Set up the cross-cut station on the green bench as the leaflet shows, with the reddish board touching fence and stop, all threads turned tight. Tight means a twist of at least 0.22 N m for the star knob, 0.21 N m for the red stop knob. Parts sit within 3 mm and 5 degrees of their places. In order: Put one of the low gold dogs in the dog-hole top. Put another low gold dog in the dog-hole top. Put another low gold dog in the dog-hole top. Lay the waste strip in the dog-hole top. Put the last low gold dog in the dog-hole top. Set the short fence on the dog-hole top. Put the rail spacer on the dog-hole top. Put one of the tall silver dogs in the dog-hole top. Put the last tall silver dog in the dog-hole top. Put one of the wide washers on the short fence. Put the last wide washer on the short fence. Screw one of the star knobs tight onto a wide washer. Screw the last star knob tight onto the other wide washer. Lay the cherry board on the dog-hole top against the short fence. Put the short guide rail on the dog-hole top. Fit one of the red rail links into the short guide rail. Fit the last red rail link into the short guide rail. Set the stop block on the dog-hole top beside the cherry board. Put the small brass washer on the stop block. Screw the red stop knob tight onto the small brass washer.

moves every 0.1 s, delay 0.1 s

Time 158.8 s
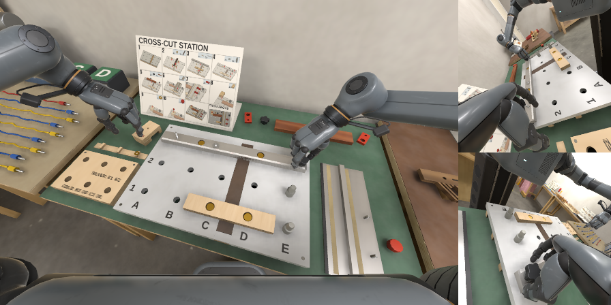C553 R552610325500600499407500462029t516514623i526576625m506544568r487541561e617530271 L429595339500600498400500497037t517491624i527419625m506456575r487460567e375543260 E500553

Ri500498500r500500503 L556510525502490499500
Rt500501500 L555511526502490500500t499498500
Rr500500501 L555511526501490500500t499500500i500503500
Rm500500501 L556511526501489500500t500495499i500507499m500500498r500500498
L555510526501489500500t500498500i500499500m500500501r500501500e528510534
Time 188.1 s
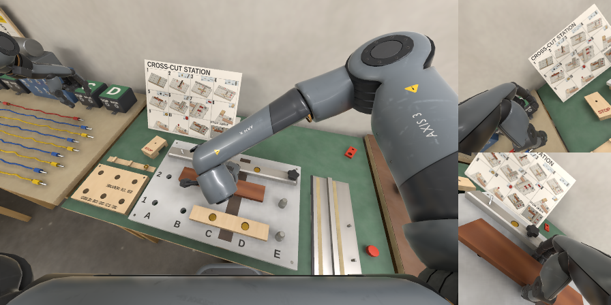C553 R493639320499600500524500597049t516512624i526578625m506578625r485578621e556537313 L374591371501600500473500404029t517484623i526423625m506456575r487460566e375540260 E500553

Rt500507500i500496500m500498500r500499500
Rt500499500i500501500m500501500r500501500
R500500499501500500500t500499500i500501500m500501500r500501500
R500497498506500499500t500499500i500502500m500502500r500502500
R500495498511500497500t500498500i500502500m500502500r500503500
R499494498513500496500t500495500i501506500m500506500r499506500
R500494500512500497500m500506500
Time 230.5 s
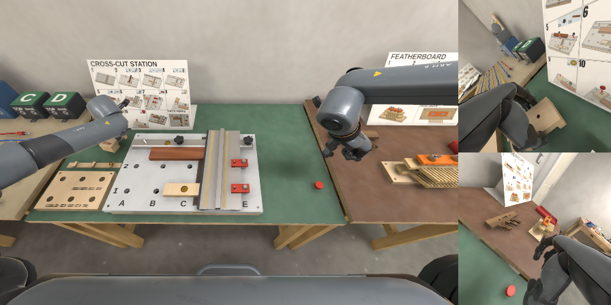C553 R585611329500600500600500504022t517520608i526573609m506544575r487540567e613519272 L376640372500600501596500473050t516487624i527420625m506420624r485420621e385566277 E500553

R558494481500524499500 L543471489499492500500
R548495485499520499500 L548478487499491500500
R535497489499515499500 L550481487500490500500
R520498494500509499500 L549487487500490500500
L547493488499491500500e514506516
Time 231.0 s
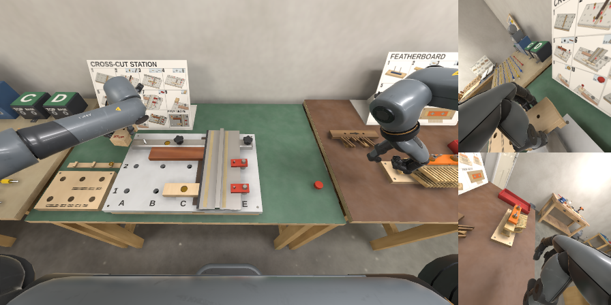C553 R613608320500600499593500464022t517520608i526573609m506544575r487540567e620524256 L399624366499600502599501489050t516487624i527421625m506420624r485421621e386563280 E500553

L534503492499494500500e512507512
L517514496499497499500e508507507
L506514498e504507502
L501505500e502503501
L500501500500500500500
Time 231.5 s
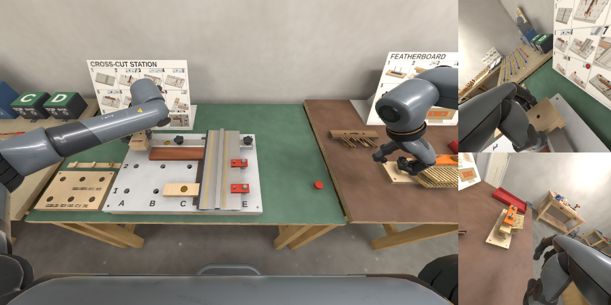C553 R615608320501600499592499462022t517520608i526573609m506544575r487540567e621524255 L414627362500600501600500498050t516487624i527421625m506420624r485421621e391567285 E500553

hold
hold
hold
hold
hold
hold
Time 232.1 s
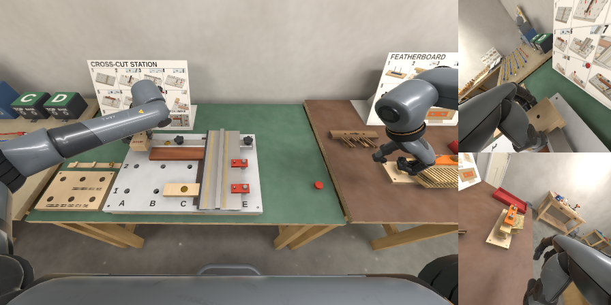C553 R615608320501600499592499462022t517520608i526573609m506544575r487540567e621524255 L414627362500600501600500498050t516487624i527421625m506420624r485421621e391567285 E500553

L500500499
L500501497501502501500
L500502497
L500504499
L500505500
L500505500
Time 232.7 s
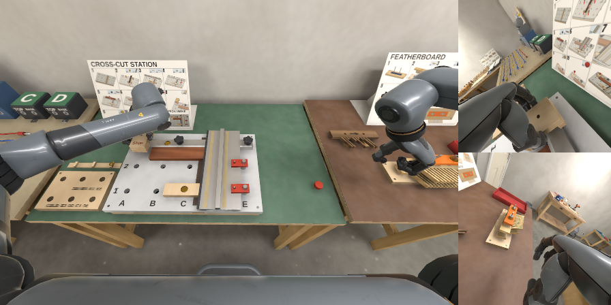C553 R615608320501600499592499462022t517520608i526573609m506544575r487540567e621524255 L414628362499600502600501497050t516487624i527421625m506420624r485421621e390568284 E500553

L500505500
L500505500
L500504499
L500504499
L500506500
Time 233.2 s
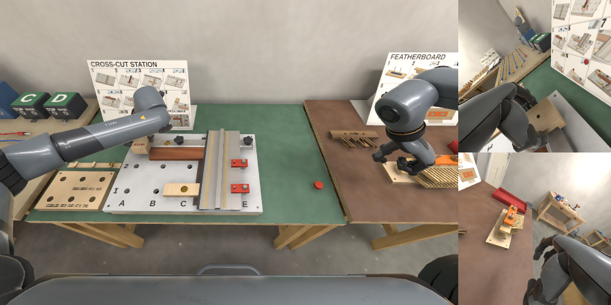C553 R615608320501600499592499462022t517520608i526573609m506544575r487540567e621524255 L414631362499600502600501497050t516487624i527420625m506420624r485421621e391569284 E500553

L500508500
L500510499
L500500500
hold
L499501500
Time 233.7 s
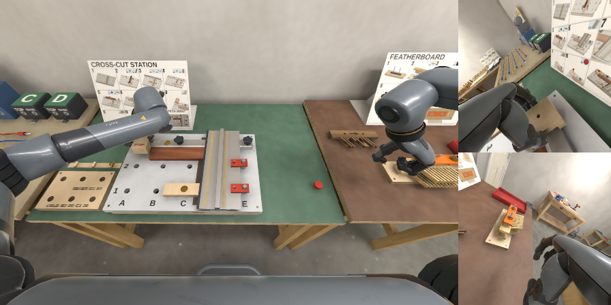C553 R615608320501600499592499462022t517520608i526573609m506544575r487540567e621524255 L414631362499600502600501497050t517487624i527420625m506420624r485421621e391569285 E500553

hold
hold
hold
L500500499
L500498499
